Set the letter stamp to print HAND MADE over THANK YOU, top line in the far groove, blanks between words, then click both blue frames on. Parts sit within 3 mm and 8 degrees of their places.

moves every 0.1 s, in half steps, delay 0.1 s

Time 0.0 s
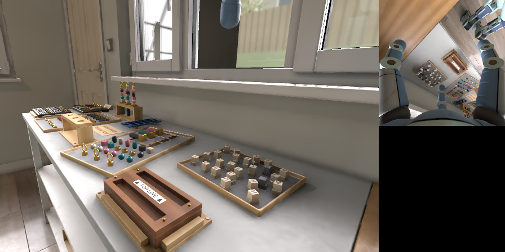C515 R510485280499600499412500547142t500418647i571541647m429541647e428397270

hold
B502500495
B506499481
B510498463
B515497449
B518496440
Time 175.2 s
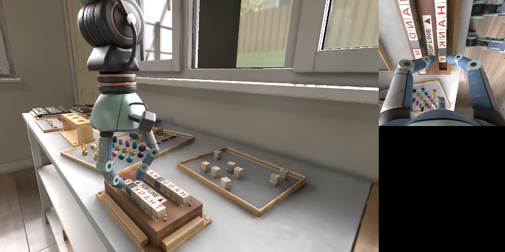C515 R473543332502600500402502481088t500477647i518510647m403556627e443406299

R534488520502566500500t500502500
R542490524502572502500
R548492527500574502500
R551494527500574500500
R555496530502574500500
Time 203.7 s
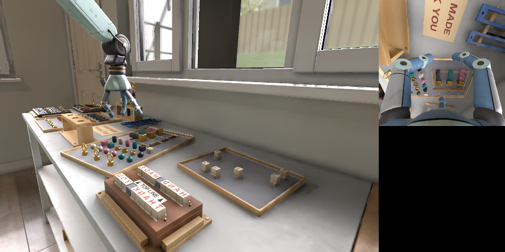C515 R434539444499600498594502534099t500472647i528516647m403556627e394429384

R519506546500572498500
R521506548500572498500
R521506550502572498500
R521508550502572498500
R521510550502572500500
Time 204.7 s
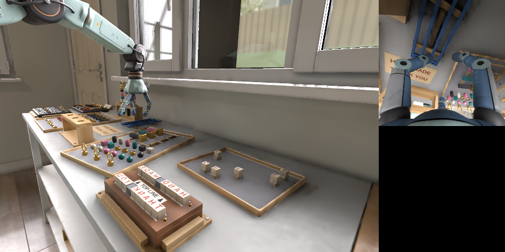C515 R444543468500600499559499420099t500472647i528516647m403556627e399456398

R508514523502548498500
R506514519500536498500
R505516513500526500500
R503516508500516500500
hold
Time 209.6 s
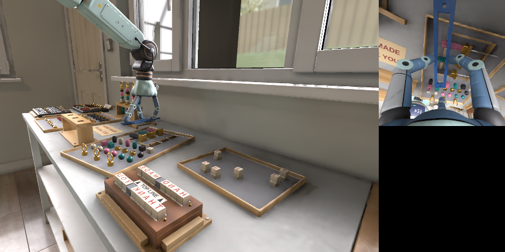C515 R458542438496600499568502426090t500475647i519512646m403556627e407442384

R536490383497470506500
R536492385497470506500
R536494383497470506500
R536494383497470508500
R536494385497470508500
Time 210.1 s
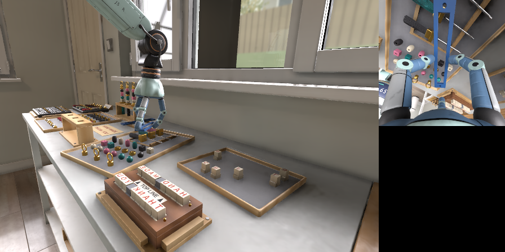C515 R469540402490599495587507451090t500475647i519512646m403556627e413431367

R536496383497470506500
R536498385499470506500
R536498383499468508500
R536500385499468508500
R536502385499468508500
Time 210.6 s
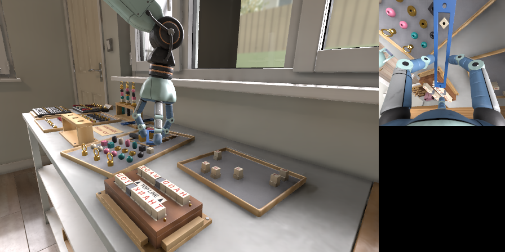C515 R478539373485599492596513476090t500475647i519512646m403556627e418429356

R536502387499466508500
R536504387501464510500
R533506395501462510500
R529508411501464510500
R523508428501470508500
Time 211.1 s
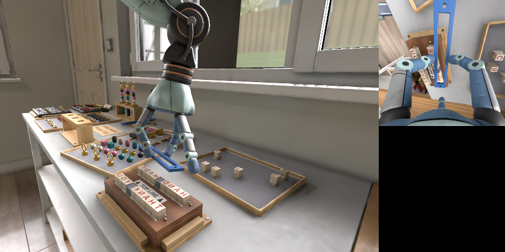C515 R487540343479597488597522509090t500475647i519512646m403556627e426433344

R518510446501476506500
R512510463502482504500
R506510477500490504500
R503506490
hold
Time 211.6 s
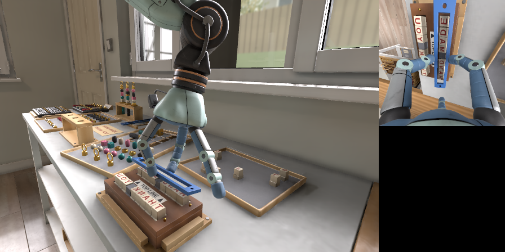C515 R491542331476596485593527526090t500475647i519512646m403556627e430439338

R500500500
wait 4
R500506500502500500500
R500510498504498500500
R500510498
R498506500
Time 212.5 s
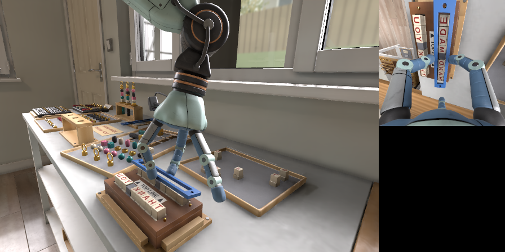C515 R491544331476596486593527526090t500475647i519512646m403556627e431440337

R498504500
R498502498
R498502498
R498502498500500498500
R498502498505500494500
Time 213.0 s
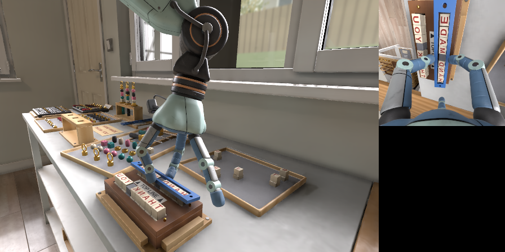C515 R491545331476596487593527527090t500475647i519512646m403556627e431440337

R498502498509500493500
R498504498511500489500
R498506500514500485500
R498506500514500485500
R498504498511500489500
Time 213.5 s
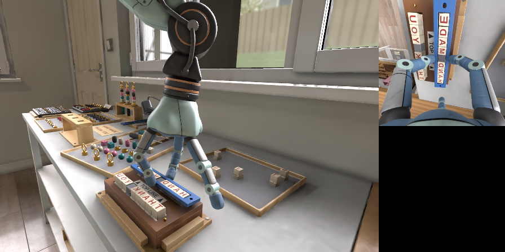C515 R490546331485599495595516528090t500475647i519512646m403556627e428435335

hold
R500502500502500498500
hold
hold
hold
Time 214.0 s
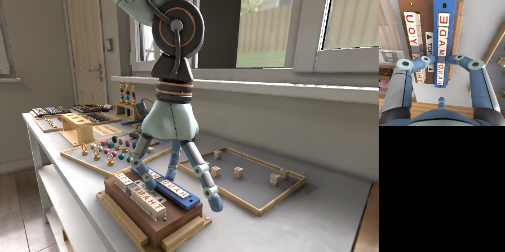C515 R490547331490599500595510529090t500475647i519512646m403556627e427433334

Rt500493500i508505500
Rt500490500i512507500
Rt500488500i515509499
Rt500497500i505503500
Rt500504500i497498501
Rt500507500i493495501
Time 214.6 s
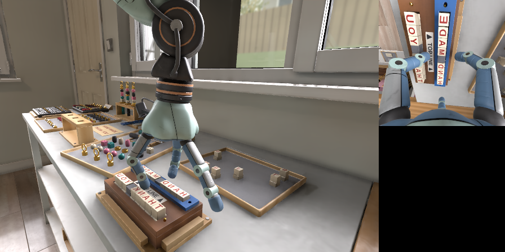C515 R490547331490599500595510529106t500465647i531519646m403556627e427433334

hold
hold
hold
hold
R500494500
R500488500500500498500
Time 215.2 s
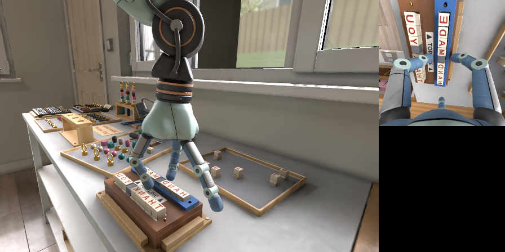C515 R490547331490599500595510529097t500471647i525514647m403556627e427433334

R496486502499506488500
R492488501500510480500
R492492501499506486500
hold
hold
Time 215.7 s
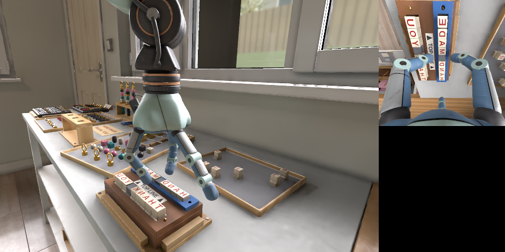C515 R489544331500600500597500525097t500471647i525514647m403556627e422426334

hold
Rt500510500i492495500
hold
hold
hold
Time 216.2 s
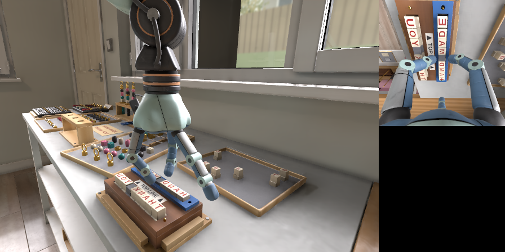C515 R489544331500600500597500525086t500480647i519511647m403556627e422426334

hold
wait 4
R502504500
R502508500
R500510502
R500510502
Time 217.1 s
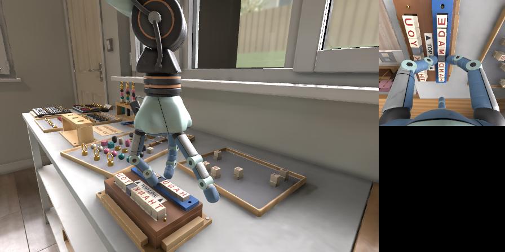C515 R490545331500600500597500525084t500481647i517509647m403556627e423427334

R500510500t500499500
R500514500
R500520500500502500500t500498501
R500524500i499500501
R500526500t500498503i499500502
R500528500t500497503
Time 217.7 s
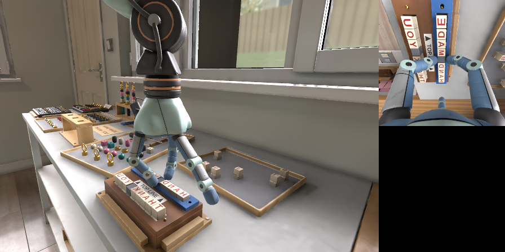C515 R490546331500600500597500524084t500481646i517509646m403556627e423428334

hold
R500530500
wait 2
R500518502
R498506502
R498496500
R498488500t500500499i500501499
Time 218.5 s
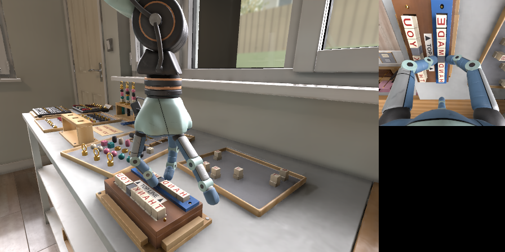C515 R490545331499600500597501524084t500481647i516509647m403556627e423428334

R500482500i501501498
R500484500i501500499
R500492500
hold
hold
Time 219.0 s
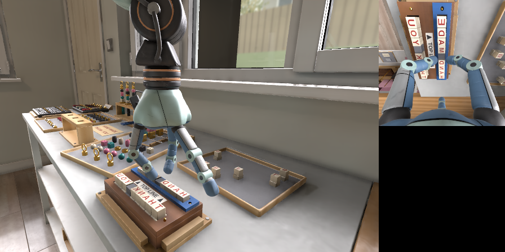C515 R489542331500600500597500524084t500481646i517510646m403556627e421426334

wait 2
R497488510500494498500
R491476525502488498500
R483476553502480498500
R472484578502472498500
R466490599502470498500
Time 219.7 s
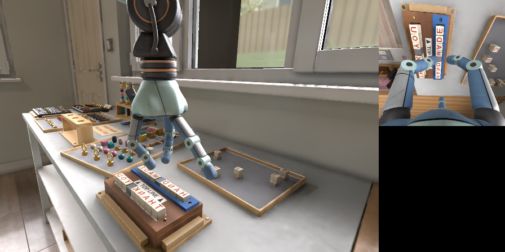C515 R487539337501600501595499532084t500481646i517510647m403556627e418422337

R461494609502470498500
R458496612504470496500
R458498612504472496500
R456500614502474498500
R458500612502476498500
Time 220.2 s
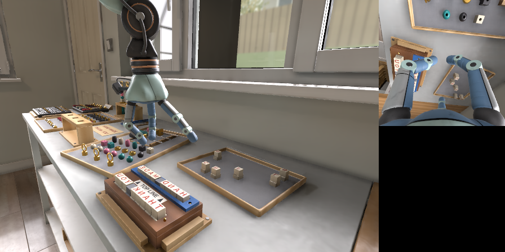C515 R477537366503600504582495558084t500481646i517510647m403556627e410418348

R458502614502474496500
R459504608502474496500
R462504601504474496500
R467504589504474498500
R475502572502476498500
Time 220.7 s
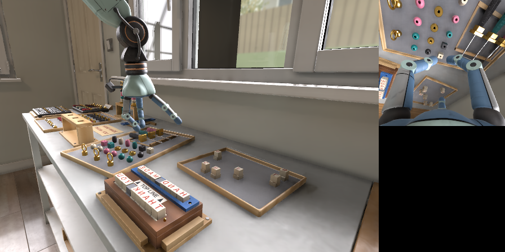C515 R465537396506600506565492576084t500481646i517510647m403556627e404418360

R480502558502478496500
R486502541502484496500
R489502525500490498500
R495500512
hold
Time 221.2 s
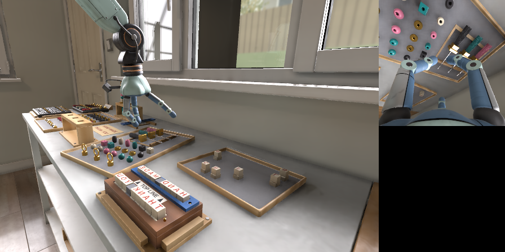C515 R460538410507599508550490586084t500481646i517510647m403556627e402420365

hold
hold
hold
B500497500
B500491500
B501483500
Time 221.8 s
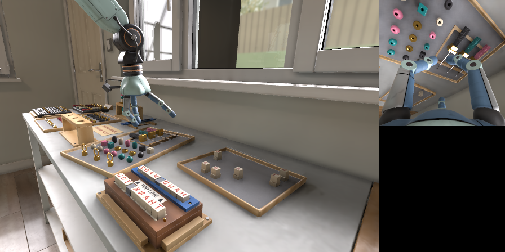C515 R460538410507599508550490586084t500481646i517510647m403556627e402420365

B501478500
B501478500
B501484500
R498500502
R498500504500500500500
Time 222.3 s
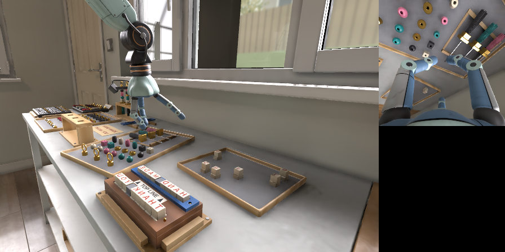C515 R468538403506599508550489586084t500481646i517510647m403556627e410420359

hold
hold
hold
hold
hold
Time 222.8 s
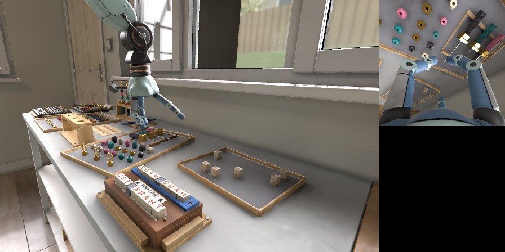C515 R468538404506599508550489586084t500481646i517510647m403556627e410420359

R494500518500492498500
R486502537500484498500
R478504562500478496500
R470504581501472494500
R464504597501470494500
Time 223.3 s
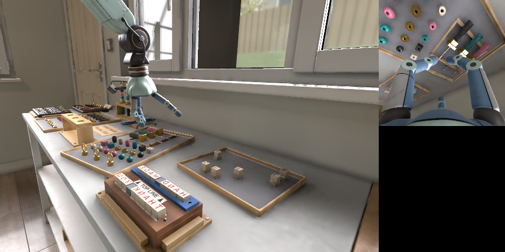C515 R464539414508599510538488592084t500481646i517510647m403556627e409422362

R459506608501472494500
R458506612503474494500
R459508610502474496500
R456510612500474496500
R457510610501474494500
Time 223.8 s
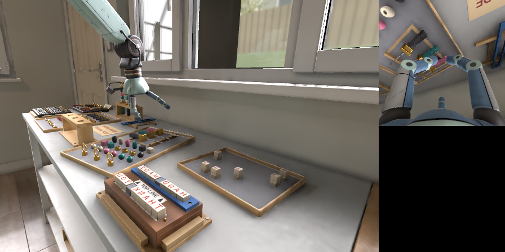C515 R453540443510599512512487598084t500481646i517510647m403556627e405430375

R459512610503474494500
R459514606503474494500
R464516597501474494500
R467518585501474494500
R473520568501478494500
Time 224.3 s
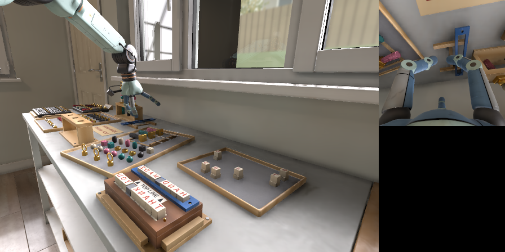C515 R442544472512598514487487598084t500481646i517510647m403556627e400446390

R478520554501480494500
R486518535502486496500
R494518518502494498500
R499510508
hold
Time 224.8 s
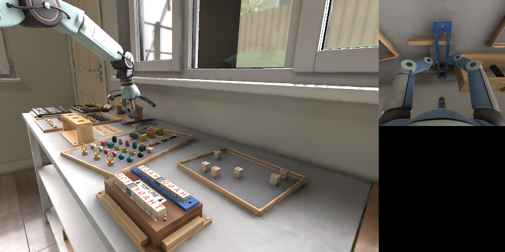C515 R438549482513598516474488596084t500481646i517510647m403556627e397458397

hold
hold
hold
Rt500490500i511506500
hold
hold
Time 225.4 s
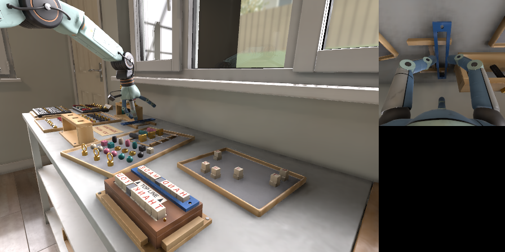C515 R438549483513598516474487596091t500476646i521512647m403556627e397458397

Ri504503500
hold
hold
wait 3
R522504520502498502500
R543510537504498504500
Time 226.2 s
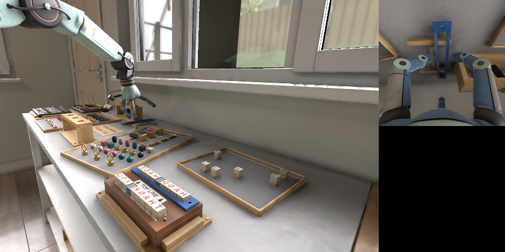C515 R438549483513598517474487596099t500471646i528516647m403556627e397458397

R534522526
R511524509
R500516502
R500512500
R500508500
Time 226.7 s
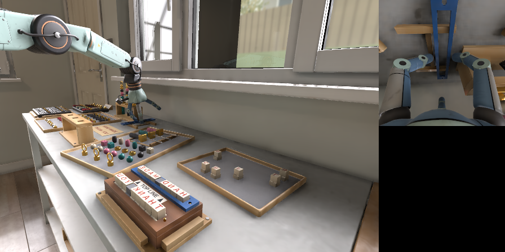C515 R444554488511598518474485595099t500471646i528516647m403556627e400475400

hold
hold
R500500500t500504500i492495500
hold
hold
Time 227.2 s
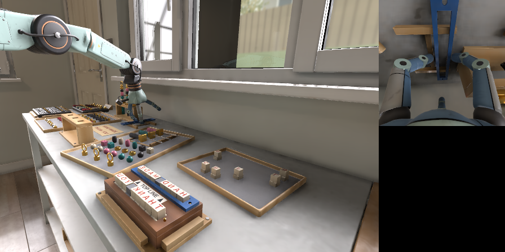C515 R444554488511598518474485595095t500473646i524514647m403556627e400475400

hold
Rt500503500i496497499
Rt500505500i495496499
Rt500506499i494495498
Rt500506498i493495498
Rt500505497i493493496
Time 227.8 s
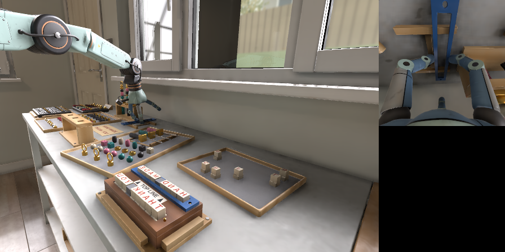C515 R444554488511598518474485595091t500476647i520513647m403556627e400475400

Ri494492496
hold
hold
R501482494500502500500
R504464484500506500500
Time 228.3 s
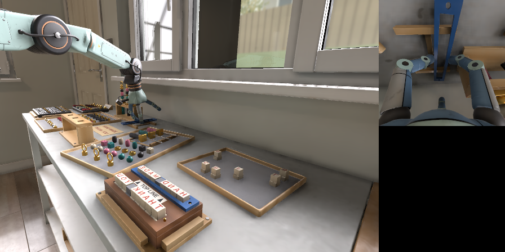C515 R444554488511598518474485595090t500475646i518512646m403556627e400475400

R513460455498518504500
R520466422495532508500
R527470396493538507500
R528476384493538507500
R528482380493536505500
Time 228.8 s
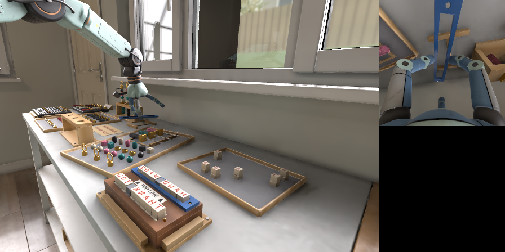C515 R449545469511599512498488599090t500475646i518512646m403556627e403447389

R529486378491532505500
R529488378492530503500
R529490378494530503500
R529492376494528503500
R529492378494526503500
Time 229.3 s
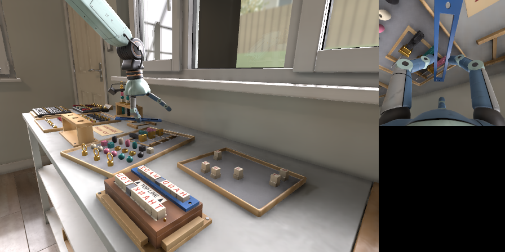C515 R456541439510599505525492596090t500475646i518512646m403556627e406432377

R526494380494526501500
R526494380494526501500
R529494378494526501500
R529496376494526501500
R528496380494524499500
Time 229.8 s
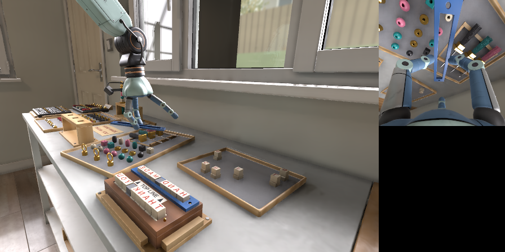C515 R463540405509600499549497587090t500475646i518512646m403556627e408421362

R528498380492524499500
R529498378492526499500
R528498380494528499500
R526500380494528497500
R527502376492530497500
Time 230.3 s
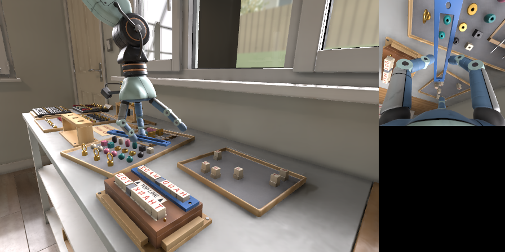C515 R471539372508599492568500573090t500475646i518512646m403556627e410415349

R527502378492530497500
R526502382492532497500
R526504388492534495500
R522506400492534495500
R516506419492528495500
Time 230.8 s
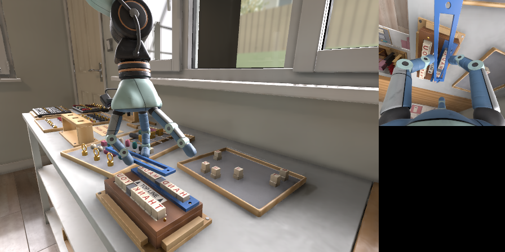C515 R478539339507599484587501549090t500475646i518512646m403556627e415414338

R512508437492522495500
R508510457494514497500
R507510475498508500500
R503506488498504500500
hold
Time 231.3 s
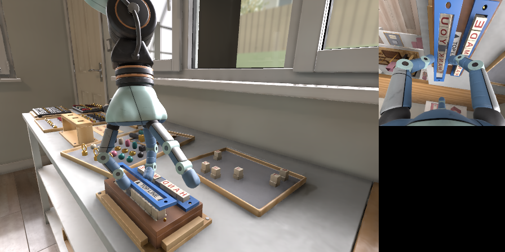C515 R481542323506598479595501532090t500475646i518512646m403556627e419416334

hold
hold
hold
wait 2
R502500502500498502500
R502502504497496506500
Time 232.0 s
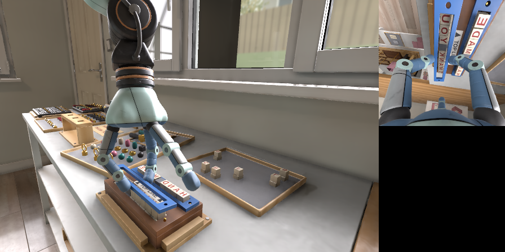C515 R481542322506597478595501532090t500475646i518512646m403556627e419417334

R500506504
R500510502500498502500
R500510500
R500508500
R498506500
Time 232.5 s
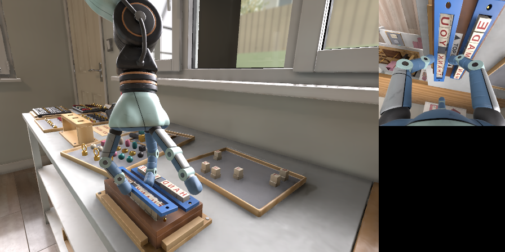C515 R482544323504597477594504534090t500475646i518512646m403556627e421418334

R498504498
R496502498
R496502498
R498502498504500496500
R498504498509500491500
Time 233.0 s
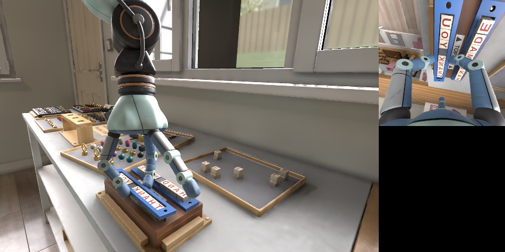C515 R481545323505597478594503534090t500475646i518512646m403556627e421419334

R498504498511500487500
R498504500514500485500
R498504500514500485500
R498502498511500489500
hold
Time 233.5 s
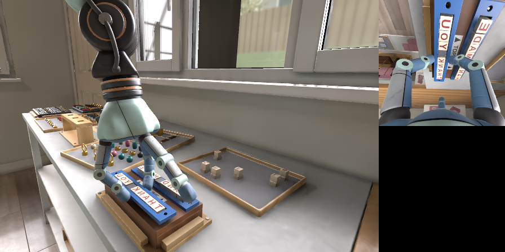C515 R481546323516598489594488533090t500475646i518512646m403556627e418416332

R500500500502500498500
hold
hold
Rt500497500i506503500
Rt500496500i510506500
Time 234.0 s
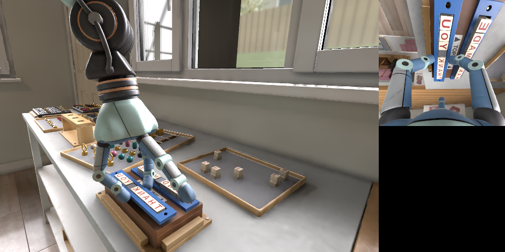C515 R481546323518598491593486533090t500475646i519513646m403556627e418415331

Rt500494500i513508499
Ri507504500
Rt500499500i500499500
Rt500502500i494495501
Rt500503500i490492501
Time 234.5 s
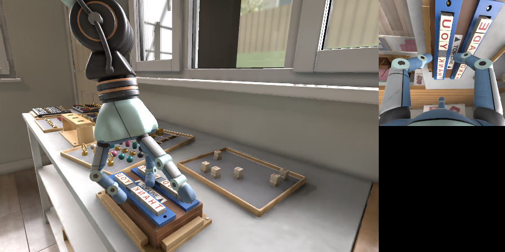C515 R481546323518598491593486533101t500470646i528517646m403556627e418415331

Ri495496501
Ri500499500
Ri503502500
hold
hold
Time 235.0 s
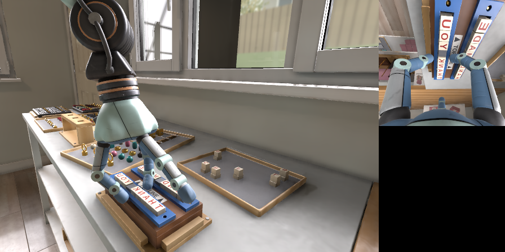C515 R481546323518598491593486533095t500472646i524514647m403556627e418415331

R500494500t500499501
R500488500502502502500
R500490498510510519500
R500496498521516534500
R502498500518512524500
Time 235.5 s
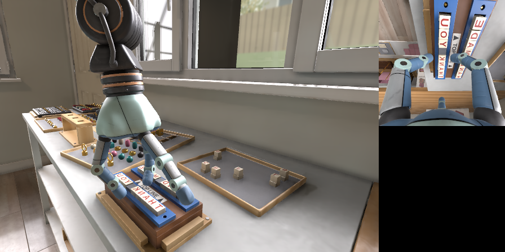C515 R480544323508600495596494528097t500471647i524514647m403556627e418415330

R502500500507504509500
hold
R498500500
Rt500510500i492495500
hold
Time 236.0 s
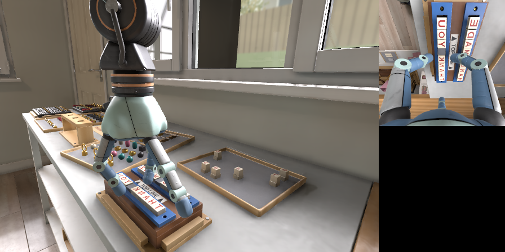C515 R480544323500600500597500524094t500473647i523514647m403556627e421418328

Rt500508499
hold
hold
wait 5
R500504500
R500508500
